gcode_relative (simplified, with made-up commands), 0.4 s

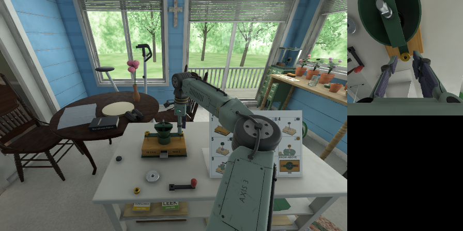R 829 42 144, 0 0 -100, 99 -11 0, 38. Base. Camera 246 11 551, 86 10 -50, 12 -99 0

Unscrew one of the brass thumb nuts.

G91 G1 X0.6 Y0.6 Z-17.5
